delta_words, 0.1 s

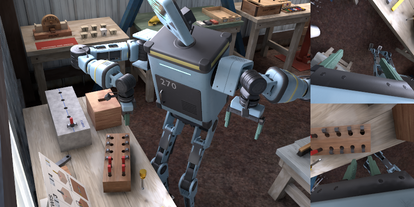R -111 911 1184, -1 100 0, -25 0 97, 34. L 354 733 915, 0 100 0, -81 0 58, 110. Base. Camera 1095, 2 56 83, 100 -3 0

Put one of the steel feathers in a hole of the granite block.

R left 1 down 44 cw 6 L right 0 B500500500
